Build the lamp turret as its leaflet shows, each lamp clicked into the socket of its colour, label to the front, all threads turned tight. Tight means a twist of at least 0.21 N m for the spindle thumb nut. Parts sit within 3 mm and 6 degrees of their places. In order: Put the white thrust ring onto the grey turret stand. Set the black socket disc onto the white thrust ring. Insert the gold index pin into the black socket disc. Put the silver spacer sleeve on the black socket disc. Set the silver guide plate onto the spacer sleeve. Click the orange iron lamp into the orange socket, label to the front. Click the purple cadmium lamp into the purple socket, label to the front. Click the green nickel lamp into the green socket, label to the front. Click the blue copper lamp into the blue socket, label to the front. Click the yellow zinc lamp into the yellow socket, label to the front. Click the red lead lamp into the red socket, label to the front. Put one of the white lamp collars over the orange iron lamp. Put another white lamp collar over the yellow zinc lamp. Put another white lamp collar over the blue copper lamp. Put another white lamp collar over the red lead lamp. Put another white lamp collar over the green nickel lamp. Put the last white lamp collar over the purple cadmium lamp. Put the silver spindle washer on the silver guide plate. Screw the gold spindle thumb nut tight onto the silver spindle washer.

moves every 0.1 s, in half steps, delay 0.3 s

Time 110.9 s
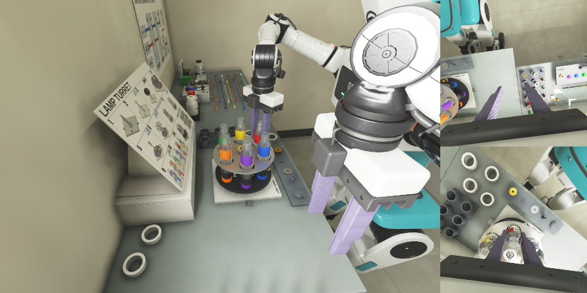C536 R530600399500600499556500417036e552525471 L539576298500600500507500400060e587543251

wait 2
R500498500
R500480500
R502456499
R502428499502502499500
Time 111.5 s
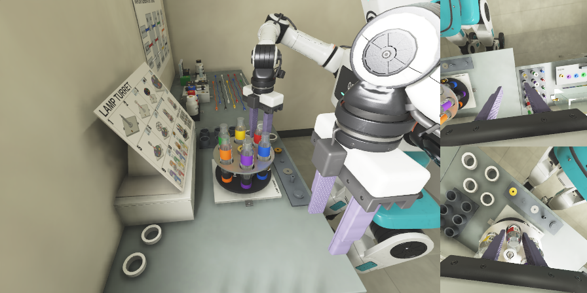C536 R530600399500600500556500417047e552525471 L539576298500600500507500400060e587543251

R499408503502504499515
R500414527500514500500e530462514
R500436558500524500500
R501482582500528500500
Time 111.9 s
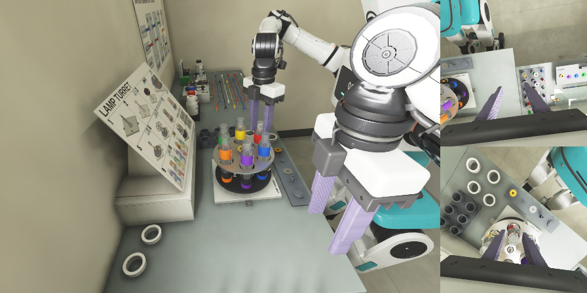C536 R530588399500600500555500416047e554519470 L539576298500600500507500400060e587543251

R499526592500528500500
R497554593502528499500e533530575
R499564588502528499500e534532568
R502570584500530500500e535538565
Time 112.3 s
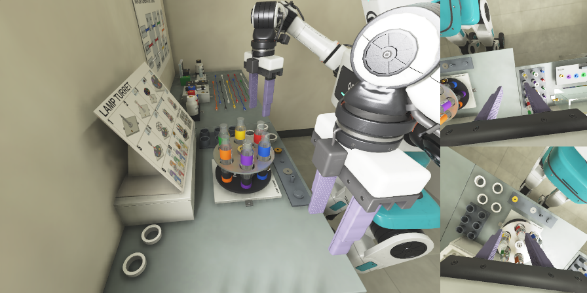C536 R530579413500600500539500408062e562519483 L539576298500600500507500400060e587543251

R501574582500530500500e535542561
R499576579502528499500e533540553
R500576576502528499500
R499580574500528500500
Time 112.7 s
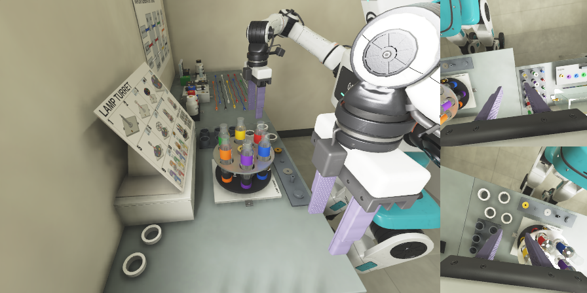C536 R530593432500600500518500402062e570527498 L539576298500600500507500400060e587543251

R498582572501528502500
R500574563501526502500
R500562549500522500500
R500542531502514499500
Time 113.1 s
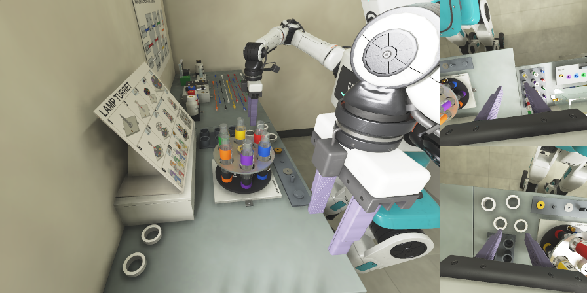C536 R530611449500600500496500400062e578537508 L539576298500600500507500400060e587543251

R499524516502508499500
R499512507
R501506502
R500502500
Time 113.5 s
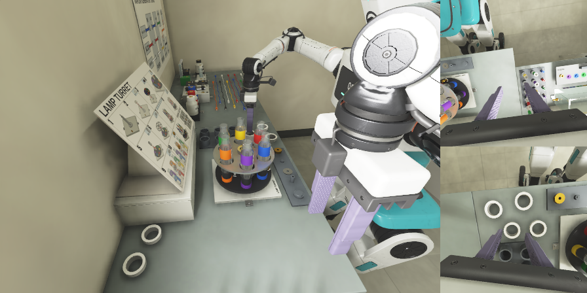C536 R530623458500600500482500402062e581542512 L539576298500600500507500400060e587543251

hold
hold
R500512500
R502524499e497502499
R504530500501502502500e497504499
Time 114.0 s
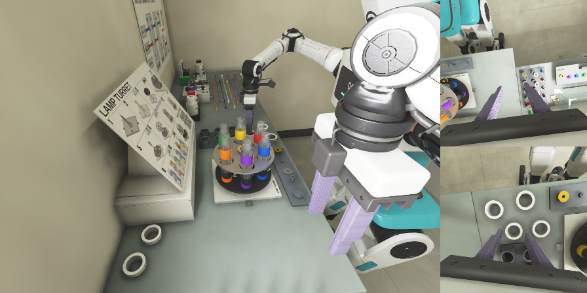C536 R530624459500600500481500402062e581543512 L539576298500600500507500400060e587543251

R502528499e498506501
R503524501
R500518500
hold
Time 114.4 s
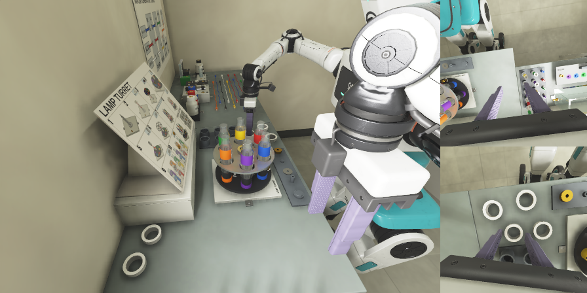C536 R531629459500600501480501402062e581544512 L539576298500600500507500400060e587542251

R500502500
R500500500500500500460
R500500500500500500460
R500500500500500500460
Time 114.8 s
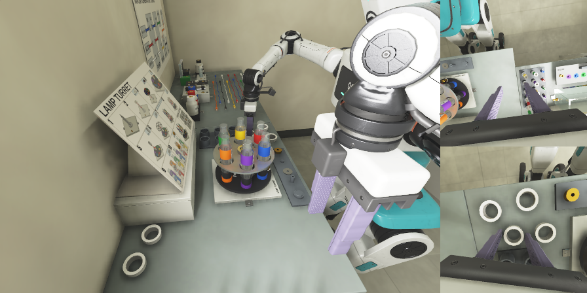C536 R531632459500600501480501402062e580545511 L539576298500600500507500400060e587543251

hold
hold
R500500500500500500490
R500496500500500500490
R500478500500500500490
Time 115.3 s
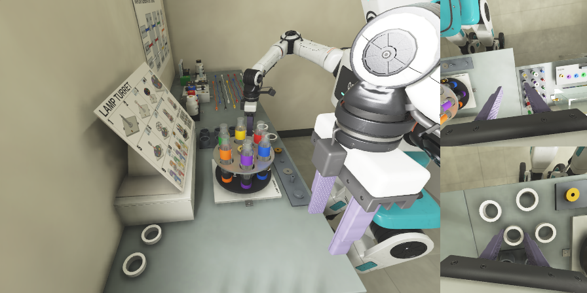C536 R531632459500600501480501402053e580545511 L539576298500600500507500400060e587543251

R500454500
R499426498
R500406496
R495398485499504498500e498458487
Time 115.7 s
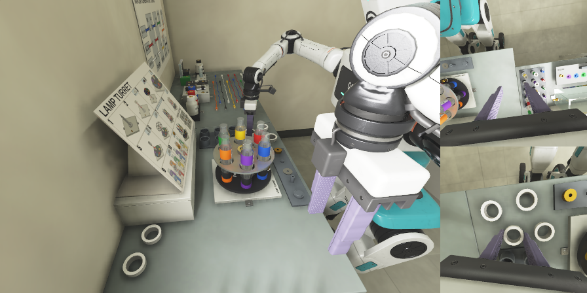C536 R531627459499600501480500402053e581543512 L539576298500600500507500400060e587543251

R489400470499506498500e484452477
R482406451500508500500e469450464
R478416437500508500500
R473424428500508500500
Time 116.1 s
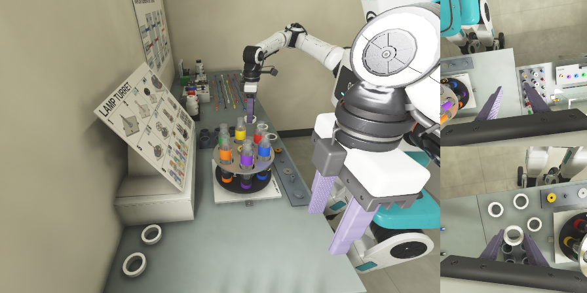C536 R529605455500600500478500402053e581535510 L539576298500600500507500400060e587543251

R470432421500508500500
R469440415500508500500
R468444413500506500500e455458424
R467450411498506501500e460460420
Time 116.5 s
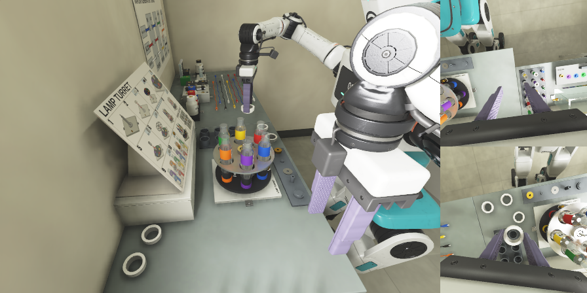C536 R524588440500600500472500404053e571525498 L539576298500600500507500400060e587543251

R467454407499508503500
R464460406499508503500
R463466404498508501500
R464472402498508501500
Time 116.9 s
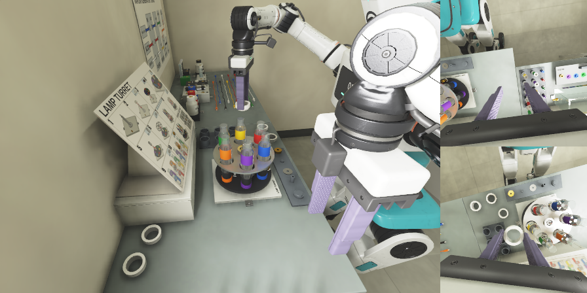C536 R517577420500600501467501406053e561516480 L539576298500600500507500400060e587543251

R464478402501506502500e476492394
R463490400501506502500e480500389
R462502403499508503500e483512390
R468522422499508503500
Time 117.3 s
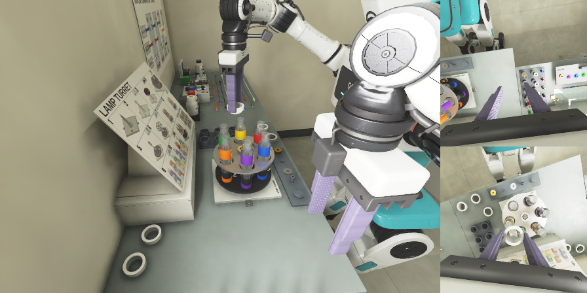C536 R509570398501600501461501408053e554514457 L539576298500600500507500400060e587543251

R477534445
R487532470498502501500
R495522489498502501500
R497512499
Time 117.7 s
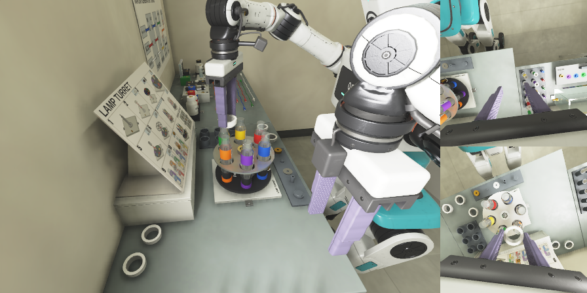C536 R502574381500600501457501410053e550518437 L539576298500600500507500400060e587543251

hold
R500502500
hold
hold
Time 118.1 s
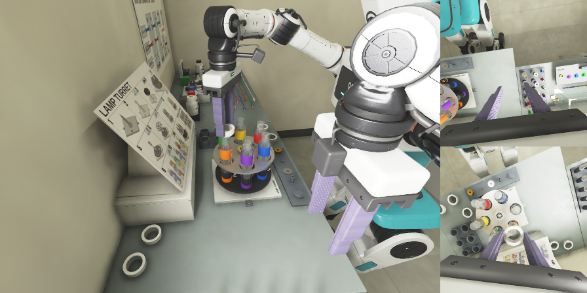C536 R501577380500600500456500410053e550520436 L539576298500600500507500400060e587543251

hold
R499518503
R500538504
R498544505
R499540503
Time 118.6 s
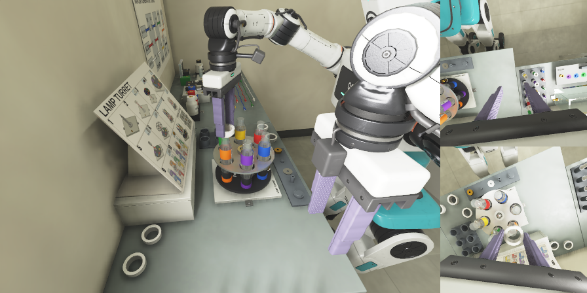C536 R501579380500600500456500410053e549520437 L539576298500600500507500400060e587543251

R500536500
R500536500
R498546501
R500556500
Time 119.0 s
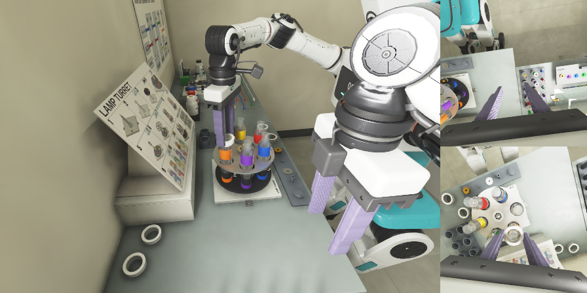C536 R501588380500600500456500410053e547524439 L539576298500600500507500400060e587543251

R500550500
R500540500e496510500
R500528500
R502518499
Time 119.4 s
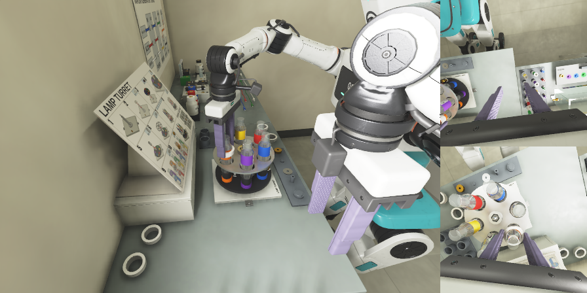C536 R501599380500600500456500410053e545528441 L539576298500600500507500400060e587543251

R500514500
R500514500
R500510500
hold
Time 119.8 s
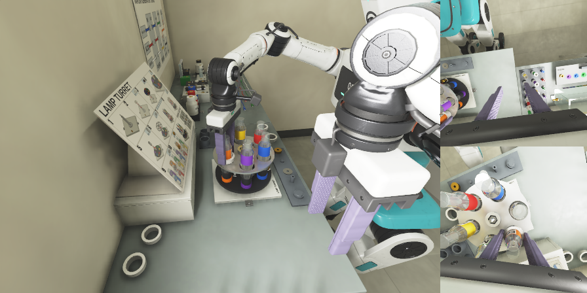C536 R501604380500600500456500410053e545529441 L539576298500600500507500400060e587543251

hold
R500502500500500500510
hold
hold
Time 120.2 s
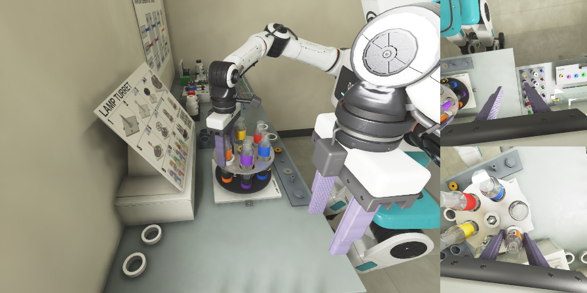C536 R501605380500600500456500410053e545530441 L539576298500600500507500400060e587543251

hold
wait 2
R500488500
R500466500
R500438500
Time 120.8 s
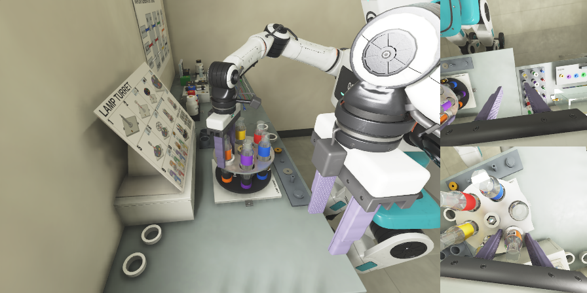C536 R501605380500600500456500410063e545530441 L539576298500600500507500400060e587543251

R500412500
R504402509
R516406528
R527426554
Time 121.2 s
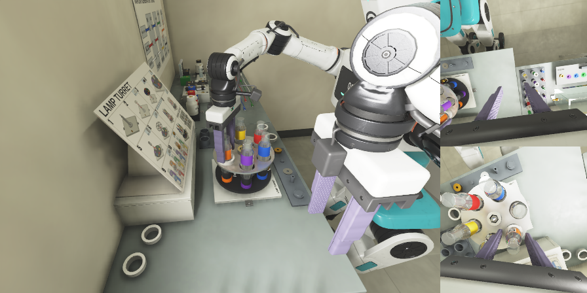C536 R501595380500600500456500410063e547525440 L539576298500600500507500400060e587543251

R539454579e526460583
R547476593e531468601
R551490597e533482606
R551500597e537494605
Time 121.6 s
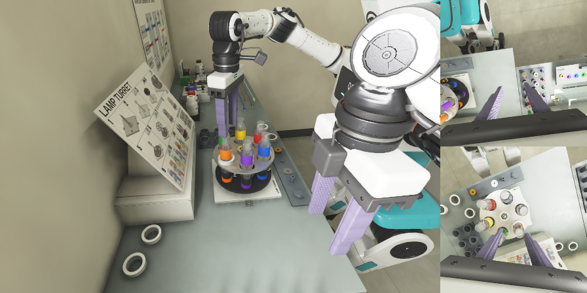C536 R506577389499600500456500410063e552516451 L539576298500600500507500400060e587543251

R551512597e540502598
R548522597
R548534595
R546550587
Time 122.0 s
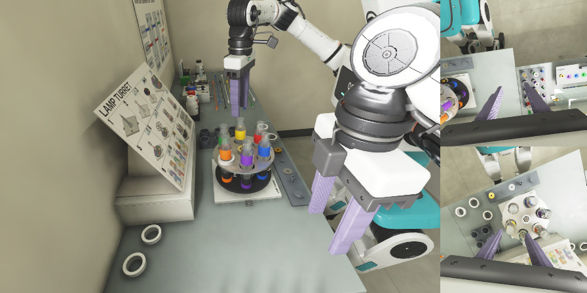C536 R517575410499600500456499410063e560514475 L539576298500600500507500400060e587543251

R541566578
R530580561e530538556
R522594543e517538538
R512604523e501540524
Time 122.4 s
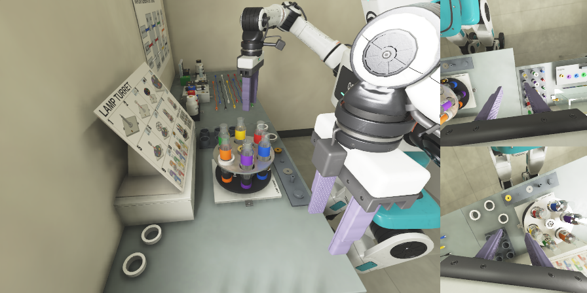C536 R527584430499600500456499410063e570521494 L539576298500600500507500400060e587543251

R504608509e485542510
R501600502e481536503
R500588500e481532498
R502566499e486524498
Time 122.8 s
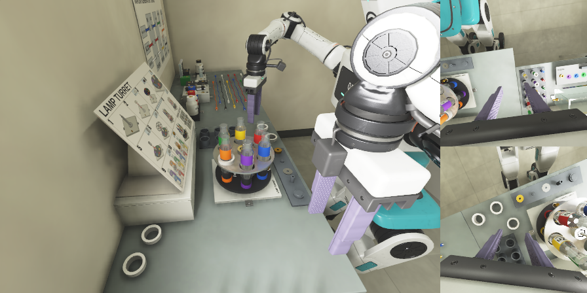C536 R531605438500600500456500410063e571530500 L539576298500600500507500400060e587543251

R500538500
R498518501
R500508500
R500504500
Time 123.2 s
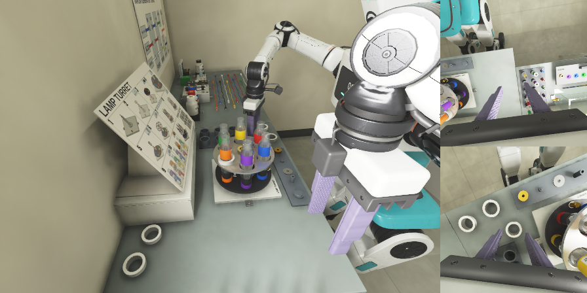C536 R531622438500600500456500410063e568535500 L539576298500600500507500400060e587543251

hold
hold
hold
R502510499
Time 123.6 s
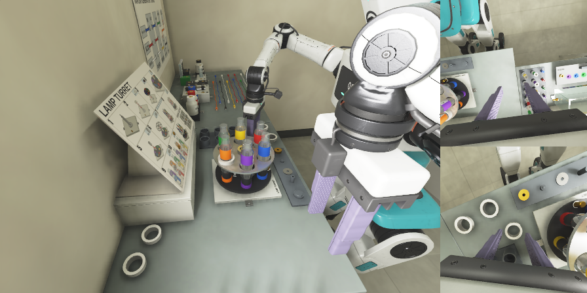C536 R531624438500600500456500410063e567536500 L539576298500600500507500400060e587543251

R502524499
R502530499
R502528499
R502524499
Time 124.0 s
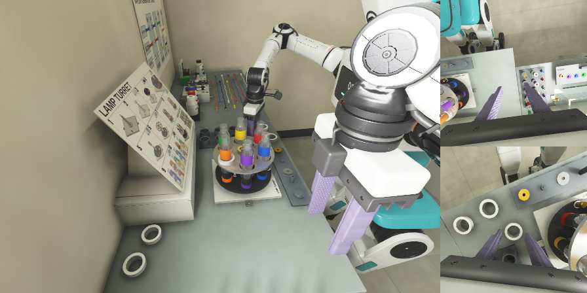C536 R531627438500600500456500410063e567537500 L539576298500600500507500400060e587543251

R500518500
hold
hold
R500500500500500500460
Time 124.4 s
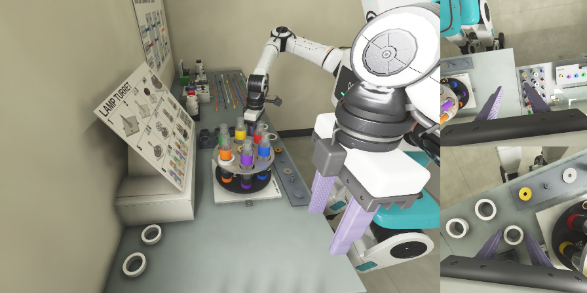C536 R532632437500600500456500410063e565539499 L539576298500600500507500400060e587543251

R500500500500500500460
R500500500500500500460
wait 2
R500500500500500500490
R500496500500500500490
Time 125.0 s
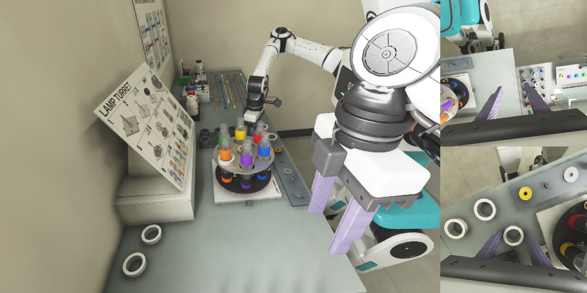C536 R532632437500600500456500410053e565539499 L539576298500600500507500400060e587543251

R500478500500500500490
R500454500
R501424497
R497402495e518458500
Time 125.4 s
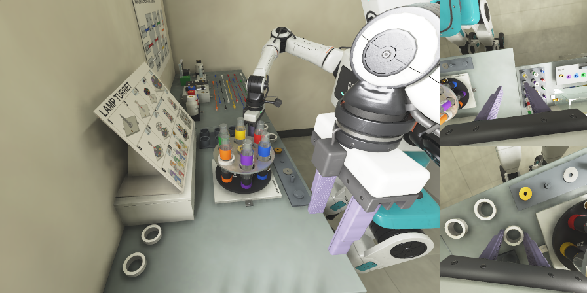C536 R532630438500600500456500410053e566538500 L539576298500600500507500400060e587543251

R494394487e513450489
R489394479e503452479
R482398469e493454468
R477404458e485454456
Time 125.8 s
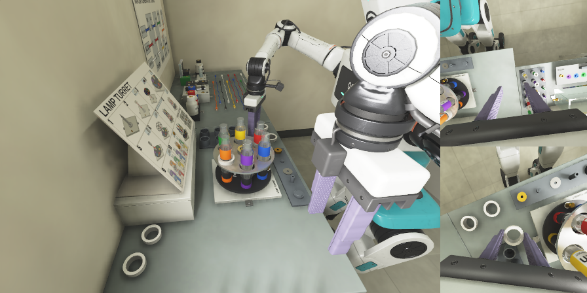C536 R531611436499600500456500410053e570530500 L539576298500600500507500400060e587543251

R471410447
R466416441
R461424432
R459436427
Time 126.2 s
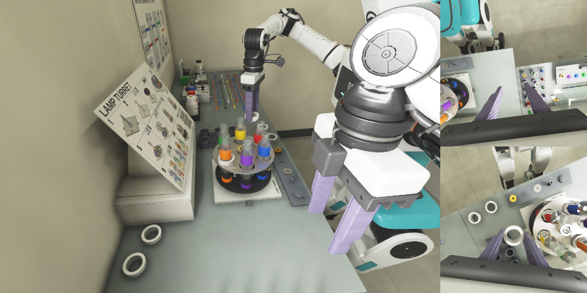C536 R526589427500600500456500410053e566520490 L539576298500600500507500400060e587543251

R461462432e472480427
R467488443e476490438
R478506464
R491514487
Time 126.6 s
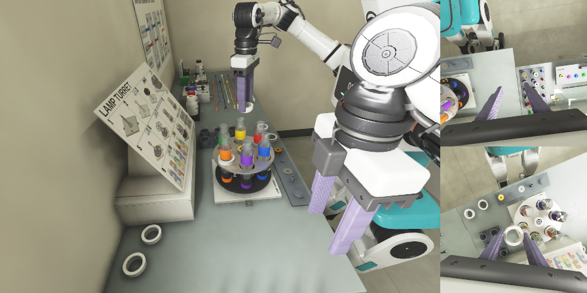C536 R518575412501600501456501410053e559514474 L539576298500600500507500400060e587543251

R497512499
R500506500
hold
R500502500
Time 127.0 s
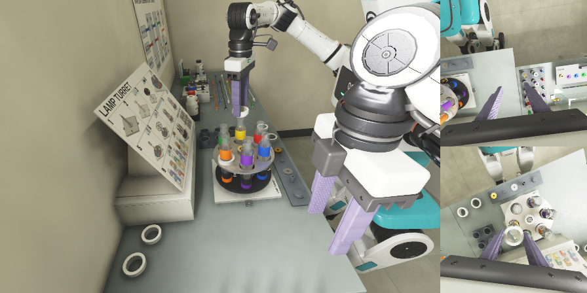C536 R515577408500600500456500410053e557515469 L539576298500600500507500400060e587543251

hold
hold
hold
R500518500
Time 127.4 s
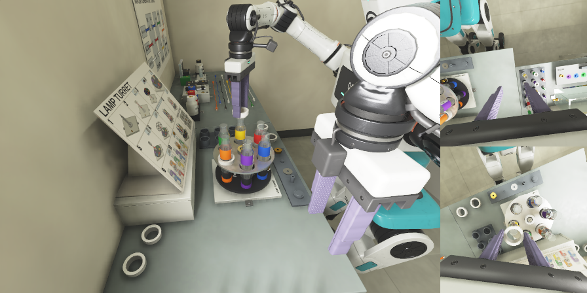C536 R515578407500600500456500410053e557515469 L539576298500600500507500400060e587543251

R500536500
R498544501
R500540500
R500536500
R500536500
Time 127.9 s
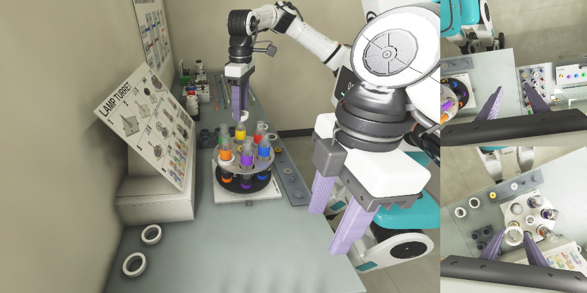C536 R515583407500600500456500410053e556517470 L539576298500600500507500400060e587543251

R500546500e494512501
R500556500
R500550500
R500540500
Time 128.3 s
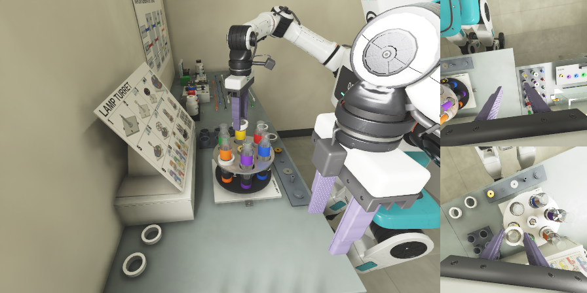C536 R515591407500600500456500410053e554521471 L539576298500600500507500400060e587543251

R498528501
R500520500
R500516500
R500514500
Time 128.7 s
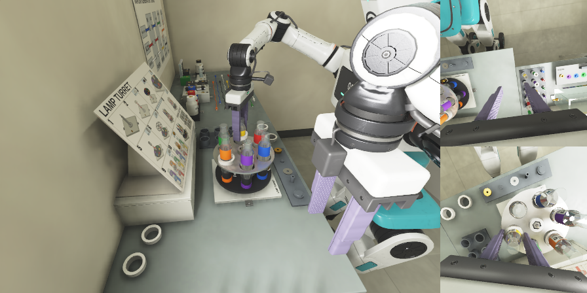C536 R515602407500600500456500410053e552524471 L539576298500600500507500400060e587543251

R500508500
hold
hold
R500502500500500500510
